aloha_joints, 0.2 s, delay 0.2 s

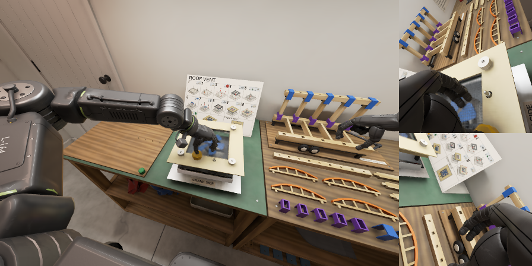R joints 120 71 -112 91 109 -61 -18, 540 -364 233, -1 -2 -100, 82 57 -2, 40, tips 12 13 104, 20 66 105, 5 66 106, -8 34 56, -18 33 50. L joints 109 52 -107 125 86 -47 20, 440 85 168, 1 2 -100, -55 84 1, 43, tips 13 -11 105, 20 -67 106, 5 -67 105, -8 -34 56, -18 -33 49. Torso joints 723. Base. Camera 132 21 540, 71 19 -68, 26 -97 0
[1.903, 0.902, -1.869, 2.183, 1.500, -0.823, 0.342, 0.53, 0.013, -0.011, 0.105, 0.020, -0.067, 0.106, 0.005, -0.067, 0.105, -0.008, -0.034, 0.056, -0.018, -0.033, 0.049, 2.092, 1.235, -1.957, 1.588, 1.911, -1.072, -0.319, 0.49, 0.012, 0.013, 0.104, 0.020, 0.066, 0.105, 0.005, 0.066, 0.106, -0.008, 0.034, 0.056, -0.018, 0.033, 0.050, 0.723, 0.000, 0.000, 0.000]

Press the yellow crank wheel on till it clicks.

[1.903, 0.919, -1.861, 2.197, 1.494, -0.813, 0.343, 0.46, 0.015, -0.018, 0.104, 0.020, -0.067, 0.106, 0.005, -0.067, 0.105, -0.008, -0.034, 0.056, -0.018, -0.033, 0.049, 2.095, 1.239, -1.956, 1.594, 1.908, -1.074, -0.316, 0.49, 0.012, 0.013, 0.105, 0.020, 0.066, 0.106, 0.005, 0.066, 0.106, -0.008, 0.034, 0.056, -0.018, 0.033, 0.049, 0.724, 0.000, 0.000, 0.000]
